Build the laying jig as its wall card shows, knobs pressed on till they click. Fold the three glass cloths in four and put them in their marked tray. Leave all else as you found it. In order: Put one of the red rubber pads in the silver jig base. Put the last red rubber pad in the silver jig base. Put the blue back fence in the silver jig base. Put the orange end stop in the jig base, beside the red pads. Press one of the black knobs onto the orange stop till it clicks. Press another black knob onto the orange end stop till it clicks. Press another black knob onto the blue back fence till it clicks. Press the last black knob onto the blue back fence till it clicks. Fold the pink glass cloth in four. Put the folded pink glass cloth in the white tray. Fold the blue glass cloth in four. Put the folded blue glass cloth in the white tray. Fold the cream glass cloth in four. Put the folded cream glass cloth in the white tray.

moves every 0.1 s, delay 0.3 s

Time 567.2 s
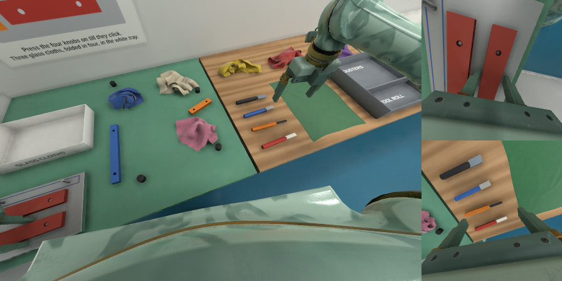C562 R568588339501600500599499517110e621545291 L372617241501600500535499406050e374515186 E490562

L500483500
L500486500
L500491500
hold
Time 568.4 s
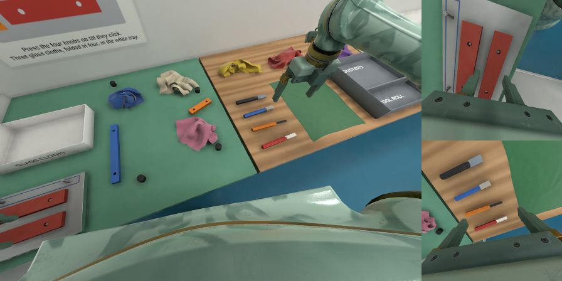C562 R568588339501600500599499517110e621545291 L373606243500600500539500408050e377510184 E490562

L517497523500482500500
L518499524500482499500
L519500524500482500500
L518500524500483500500
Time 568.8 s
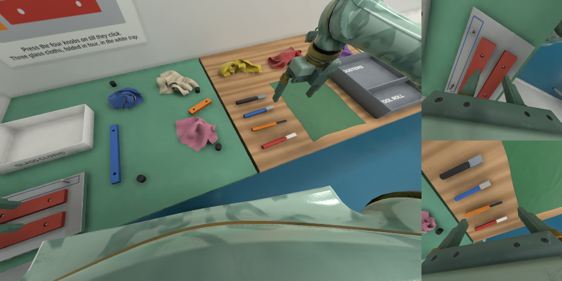C562 R568588339501600500599499517110e621545291 L378601252499600500560500420050e373511189 E490562

L518500523501483500500
L518500523501482500500
L518500523500482500500
L518500524500482500500
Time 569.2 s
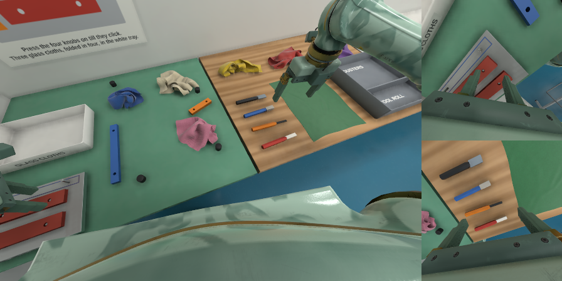C562 R568588339501600500599499517110e621545291 L386601262500600499579500438050e368516199 E490562

L518500524500482500500
L518500524500483500500
L518500524500483500500
L519500524501482500500
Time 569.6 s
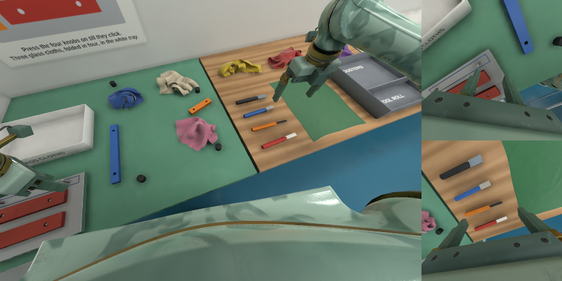C562 R568588339501600500599499517110e621545291 L394601272500600500592500461050e363527210 E490562

L519500524501482500500e503528532
L518501523500482500500
L518503523500482500500
L517508521500482500500
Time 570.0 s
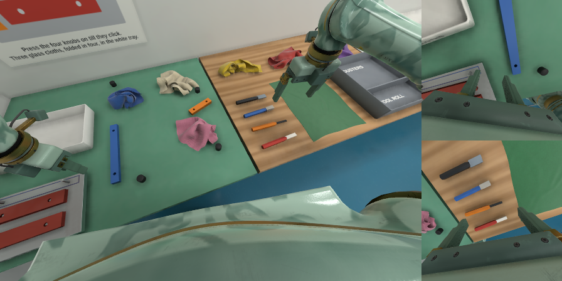C562 R568588339501600500599499517110e621545291 L401601283500600500599500486050e362542222 E490562

L515516518500482500500
L514523515501483500500
L511523511501486500500
L507518507501490500500
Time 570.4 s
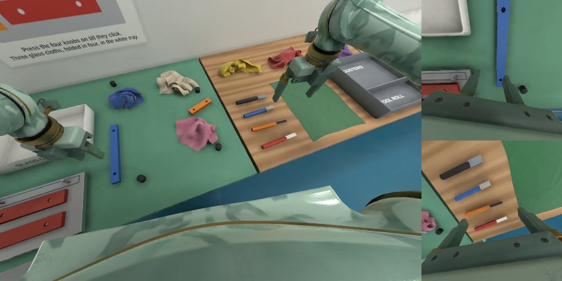C562 R568588339501600500599499517110e620545291 L409603292500600500599500512050e365552235 E490562

L504509503500495500500
L502503501
hold
hold
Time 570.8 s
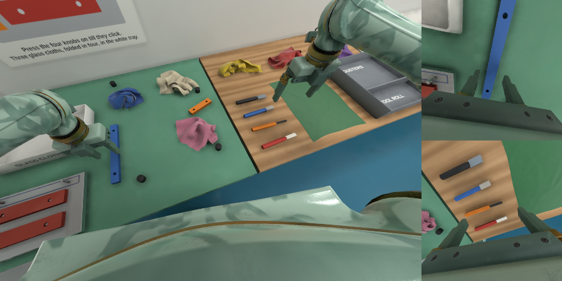C562 R568588339501600500599499517110e620545291 L413612297500600500595500532050e368558241 E490562

L499502500501500500500
L499504500
L499508500
L499510500
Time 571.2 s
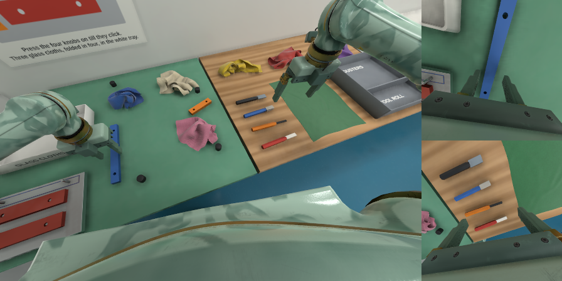C562 R568588339501600500599499517110e620545291 L414613298500600500594501533050e368559242 E490562

L499511500
L499511500
L500509500
L500506500
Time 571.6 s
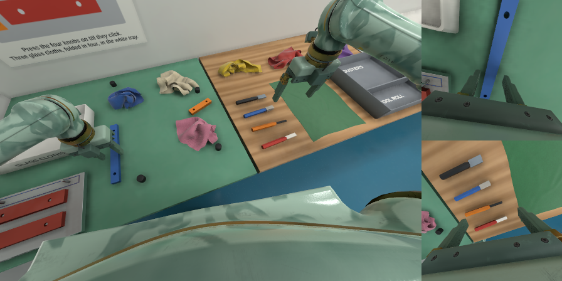C562 R568588339501600500599499517110e620545291 L414616298500600500594500533050e368560241 E490562

hold
hold
hold
L500500500500500499460
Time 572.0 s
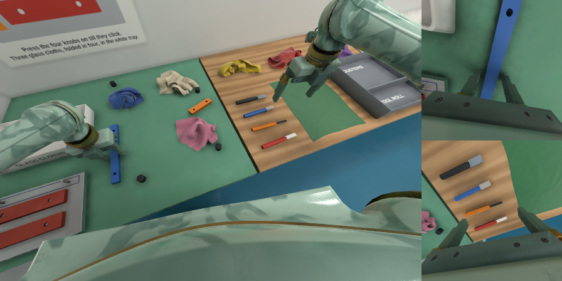C562 R568588339501600500599499517110e621545291 L413620298500600500594500533050e369562241 E490562

L500500500500500499460
L500500499500500500462
hold
hold
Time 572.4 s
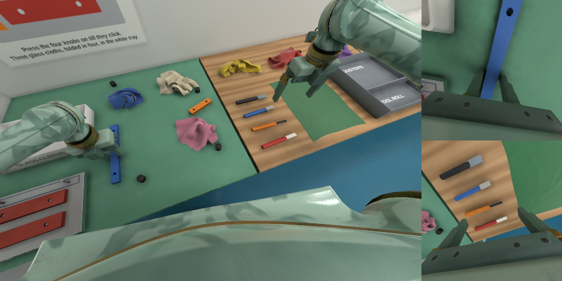C562 R568588339501600500599499517110e620545291 L413620298500600500594500533026e369562241 E490562

hold
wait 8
L500490500
L500480500
L500467499
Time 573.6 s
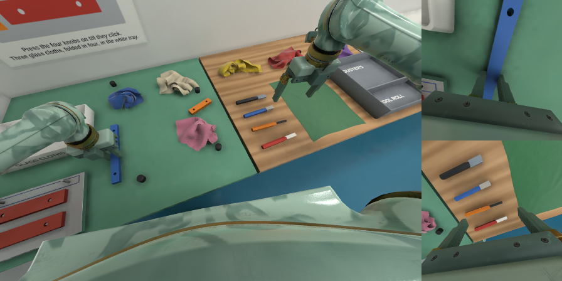C562 R568588339501600500599499517110e620545291 L413620298500600500594500533025e369562241 E490562

L499461498
L496462497500502500500
L493470495500504500500
L489480493500509500500
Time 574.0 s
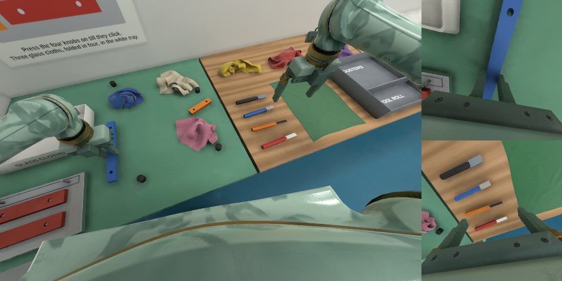C562 R568588339501600500599499517110e621545291 L413613298500600500594500533025e368559241 E490562

L485488491500514500500
L482494489500517500500
L480497488500517501500
L480499487500517501500
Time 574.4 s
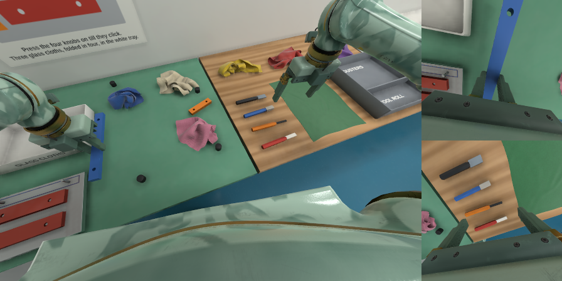C562 R568588339501600500599499517110e620545291 L410600296500600501596500527025e365552239 E490562

L480499487500517500500
L480499487500517500500
L480499487500517500500
L480499488500516501500
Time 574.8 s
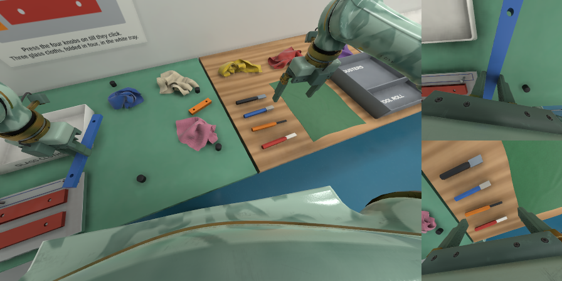C562 R568588339501600500599499517110e621545291 L402599292500600500600500502025e363547231 E490562

L479499488500516501500
L480499487500517500500
L480499487500517500500
L480499487500517500500
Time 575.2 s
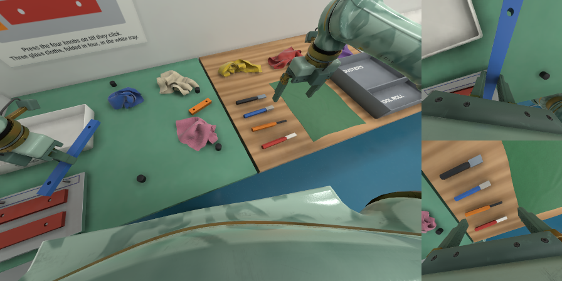C562 R568588339501600500599499517110e621545291 L394599287500600500598500478025e362540222 E490562

L479499488500517500500
L480498488500517500500
L480499487500517500500
L480499487501517500500
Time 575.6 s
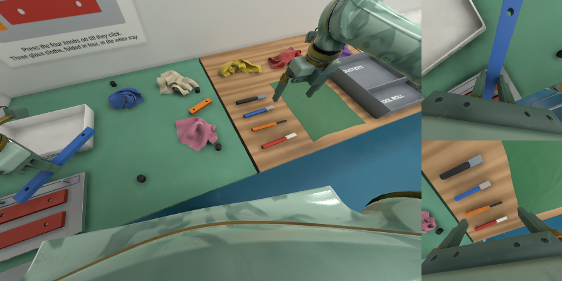C562 R568588339501600500599499517110e621545291 L385599281500600500589500455025e362532214 E490562

L480499488501516501500
L480498488500517501500
L480499487500517500500
L480500487500517500500
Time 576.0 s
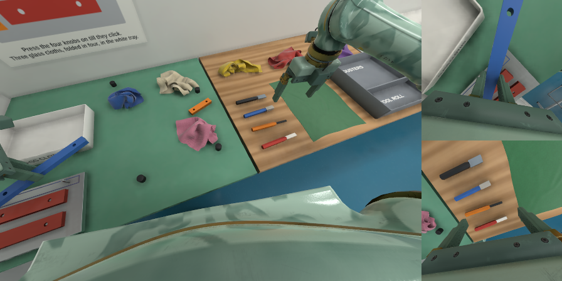C562 R568588339501600500599499517110e621545291 L378598277500600500577500436025e364525207 E490562

L479503487500517500500
L478512487500516500500
L478520488500514501500
L481521490500511501500
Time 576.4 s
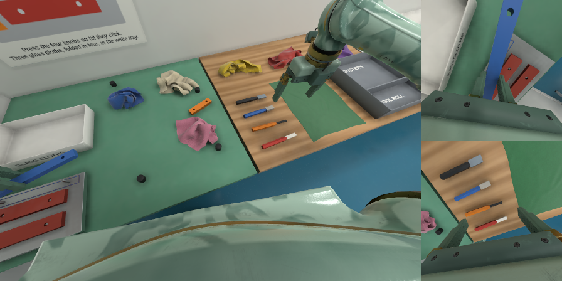C562 R568588339501600500599499517110e621545291 L368598271500600500557500418025e366520202 E490562

L486517492501509500500
L493509496
L498502498
hold
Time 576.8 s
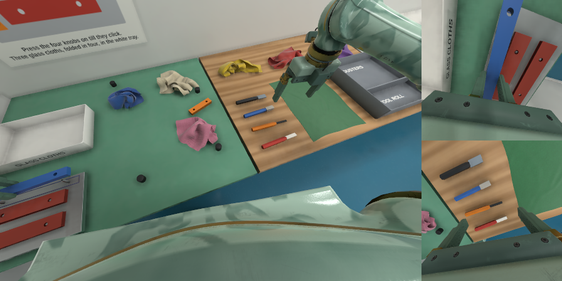C562 R568588339501600500599499517110e621545291 L360606266500600500538500408025e366520201 E490562

hold
L500500500
L500500500500501500500
L500500500
L500501500
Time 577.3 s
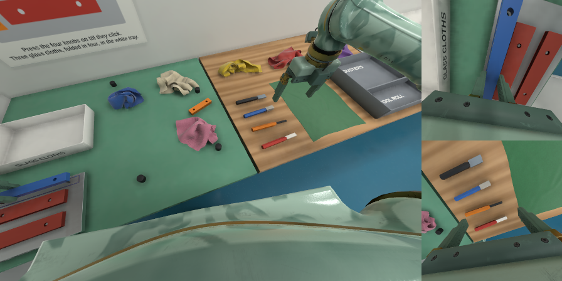C562 R568588339501600500599499517110e621545291 L358608265500600501534501406025e366520200 E490562

hold
L500501500
L500501500
hold
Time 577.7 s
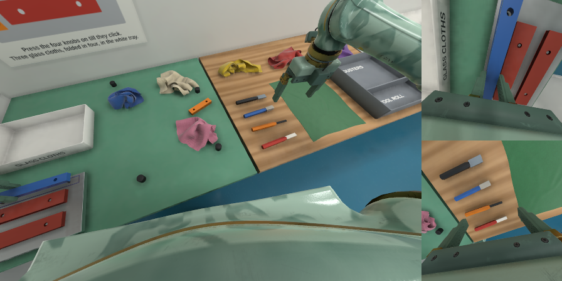C562 R568588339501600500599499517110e621545291 L357609265500600501534501406025e366521201 E490562

L500501500
hold
L500501500
hold
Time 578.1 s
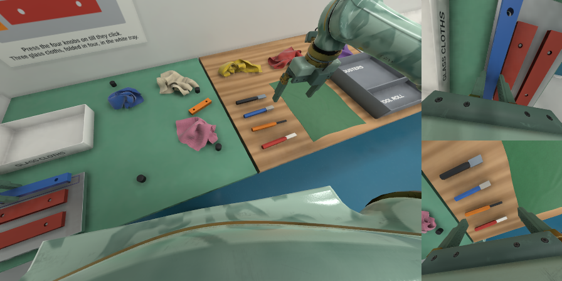C562 R568588339501600500599499517110e621545291 L357609265500600501534501406025e366521201 E490562

L500502499
hold
L500503499
hold
L499499499
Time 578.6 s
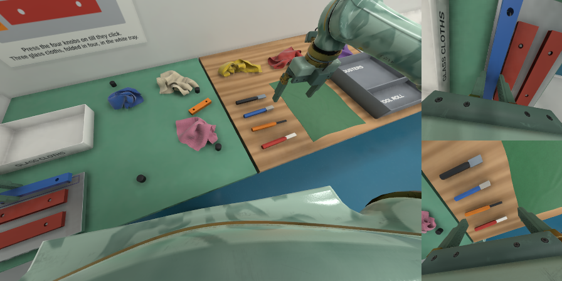C562 R568588339501600500599499517110e620545291 L357610266499600501534501406025e366521201 E490562

L499497500
hold
hold
hold
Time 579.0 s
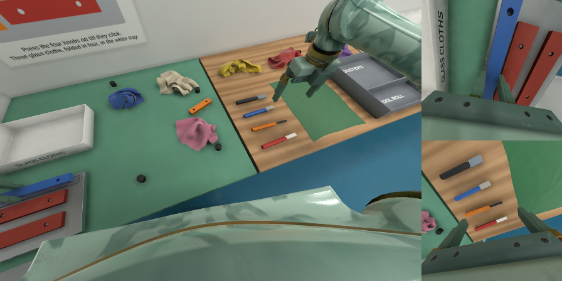C562 R568588339501600500599499517110e621545291 L358610265501600501534501406025e366521201 E490562

hold
L500499499
L500500499
L500501499
L500502499
L500502499
L500502499
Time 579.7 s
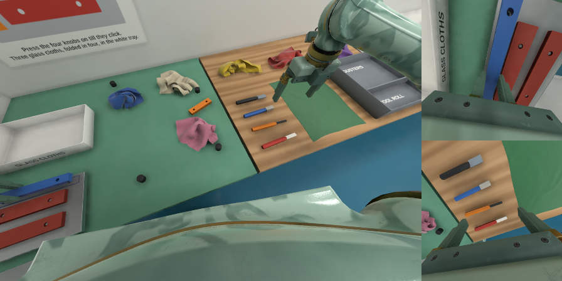C562 R568588339501600500599499517110e621545291 L358610266500600501534501406025e366521201 E490562

hold
L500502500
L500502500
L500502499
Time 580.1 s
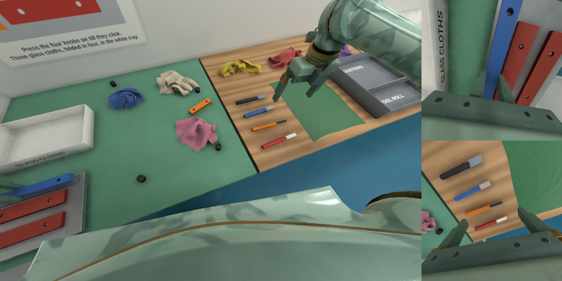C562 R568588339501600500599499517110e620545291 L358611265500600501534501406025e366521201 E490562

L500501499
L500501499
L500502499
hold
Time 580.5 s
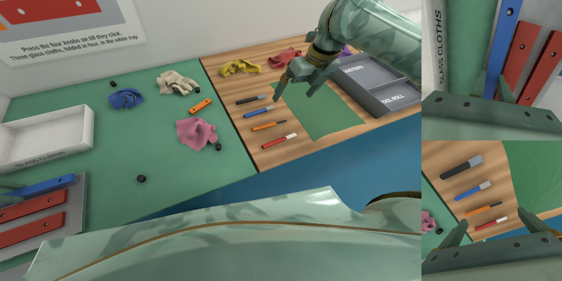C562 R568588339501600500599499517110e621545291 L358612266500600501534501406025e366522202 E490562

L500501499
L500502499
L500502499
L500502500
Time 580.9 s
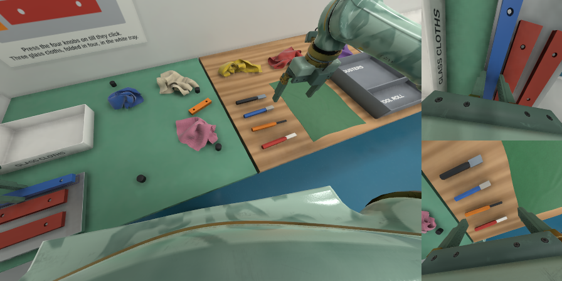C562 R568588339501600500599499517110e621545291 L358613265500600501534501406025e365522202 E490562

hold
L500501499
hold
hold
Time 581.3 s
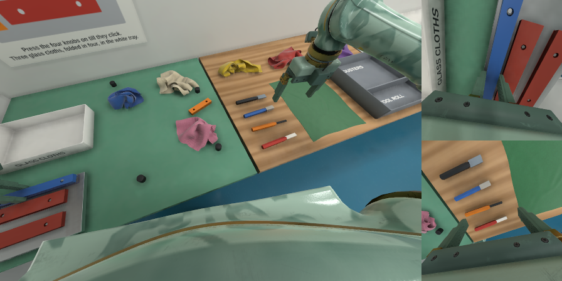C562 R568588339501600500599499517110e620545291 L358614266500600501534501406025e365523202 E490562

L500499500499501500510
L500499500499501500507
hold
hold
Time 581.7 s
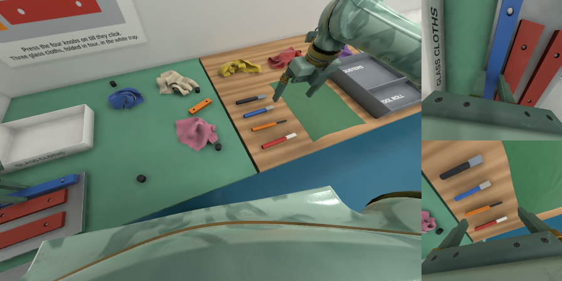C562 R568588339501600500599499517110e621545291 L358614265500600501534501406025e365523203 E490562

hold
hold
hold
L500496499
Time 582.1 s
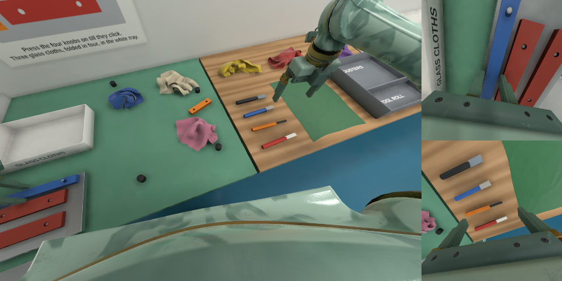C562 R568588339501600500599499517110e621545291 L358614266500600500533500406032e365523203 E490562

L500491499
L500485500
L500480500
L500480500
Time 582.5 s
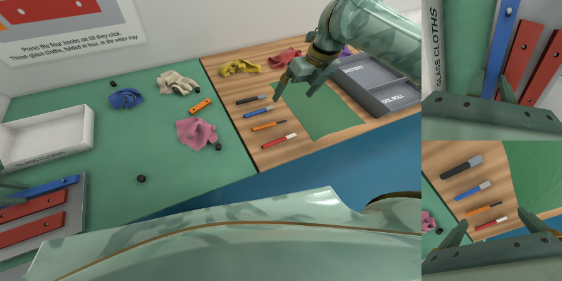C562 R568588339501600500599499517110e621545291 L358614266500600500533500406032e365523203 E490562

L501484500
L500491499
L500496500
hold
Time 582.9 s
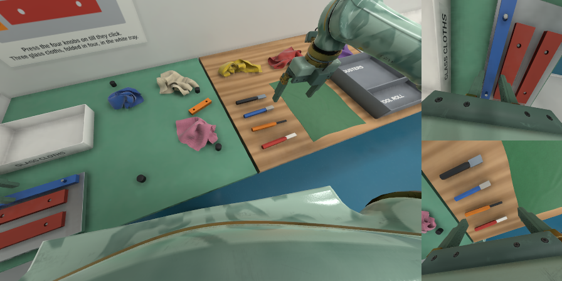C562 R568588339501600500599499517110e620545291 L358606266500600500533500406032e366520201 E490562

hold
L507496504500499500516
L516492509500498501500
L526488516500497501500
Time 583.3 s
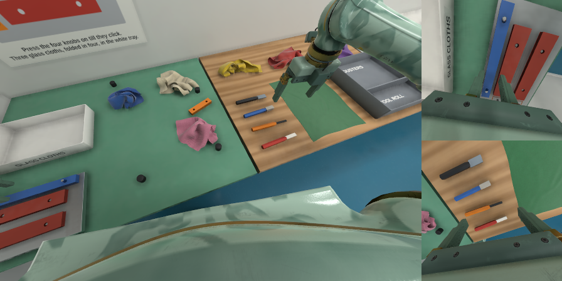C562 R568588339501600500599499517110e621545291 L358604266500600500533500406032e367519200 E490562

L533487521500497500500
L536490525500497500500
L537495526500497500500
L538498526500497500500
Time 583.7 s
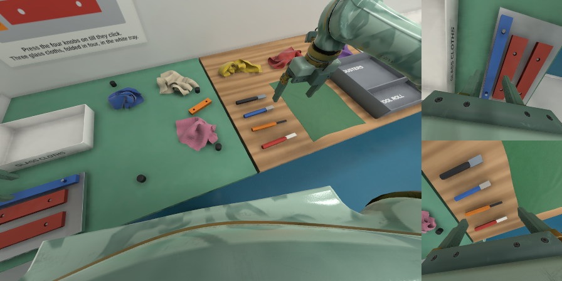C562 R568588339501600500599499517110e621545291 L364601269499600500536500407048e366520202 E490562

L538500526500497499500
L537500527500497499500
L538500527500497500500
L538500527500497500500e503535541
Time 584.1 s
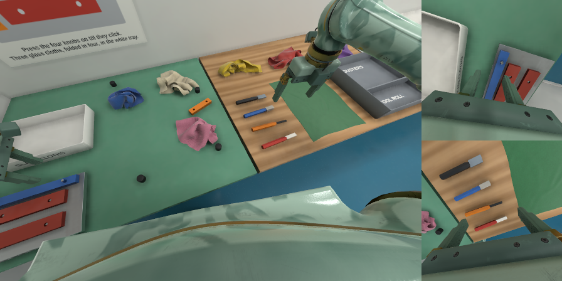C562 R568588339501600500599499517110e621545291 L379598280499600500540501408048e363529211 E490562

L538500527501497500500
L538500527500497500500
L538500527500496500500
L538500527500496500500
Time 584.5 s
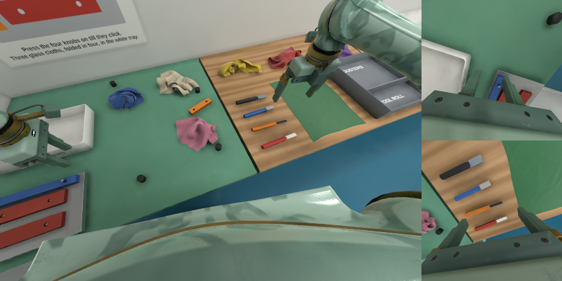C562 R568588339501600500599499517110e621545291 L395599292500600500544500410048e363545227 E490562

L537500526500497500500
L538500526501497500500
L538499527501497500500
L538499527501497500500
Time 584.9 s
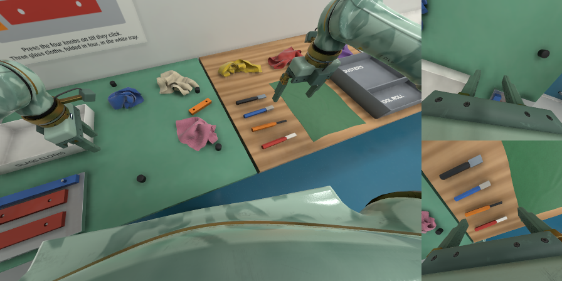C562 R568588339501600500599499517110e620545291 L411599303499600500549500413048e368554246 E490562

L538499527500497499500
L537500526500497499500e529505535
L537500526501497500500e531505533
L538500526501497500500e533503531
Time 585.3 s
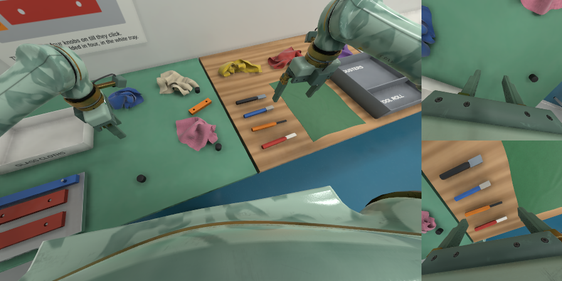C562 R568588339501600500599499517110e620545291 L427599315499600500553501415048e377557264 E490562

L538499527501497499500e534501529
L538500527501497499500e536501527
L537500527501497500500e538500525
L538500527501497500500
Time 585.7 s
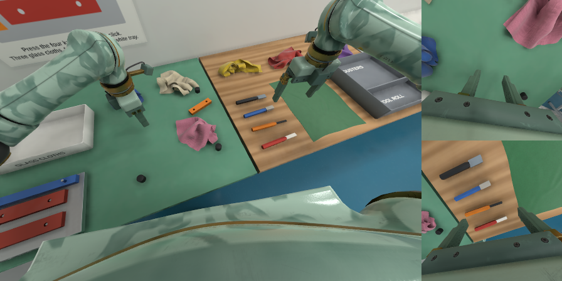C562 R568588339501600500599499517110e620545291 L443599326499600500556500417048e391558279 E490562

L538500527501497499500
L538500527501497499500
L537501526501497499500
L536506526501497499500
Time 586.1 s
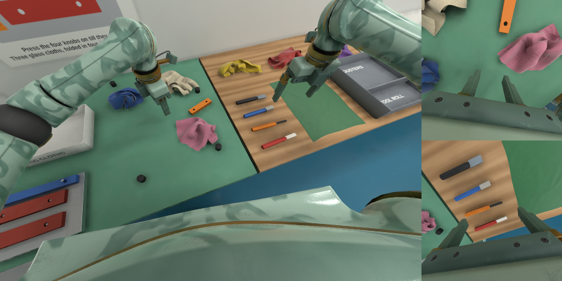C562 R568588339501600500599499517110e620545291 L459599337499600500560500420048e407558290 E490562

L533512525501497499500
L529521521501498500500
L525528519501498500500
L519527515
